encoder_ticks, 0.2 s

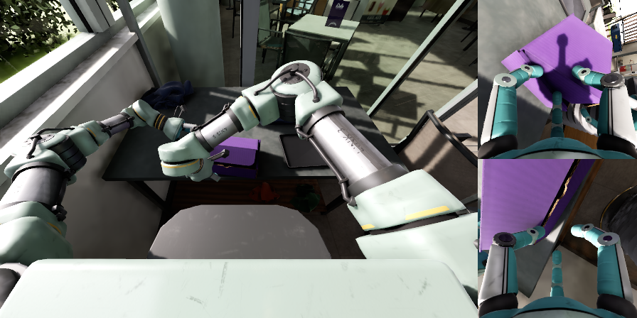R joints 94 -12 -110 105 -144 102 98, 405 118 901, 42 -6 -90, -89 13 -43, 50, tips 0 -31 146, 29 17 147, -30 17 146. L joints 69 42 -86 64 -60 82 -120, 545 157 902, -12 -86 -50, -7 -49 87, 53, tips 0 35 146, 30 -17 147, -29 -17 147. Torso joints 377. Base. Camera 97 3 1401, 58 0 -82, 0 -100 0
3120,1913,798,3248,410,3209,3165,50,0,-31,146,29,17,147,-30,17,146,2838,2522,1071,2780,1365,2984,685,53,0,35,146,30,-17,147,-29,-17,147,377,0,0,2048

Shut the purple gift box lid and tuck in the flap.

3122,1902,760,3234,365,3208,3183,54,0,-37,148,30,17,147,-30,17,146,2836,2521,1068,2780,1361,2979,687,60,0,33,147,35,-24,148,-31,-22,148,377,0,0,2048
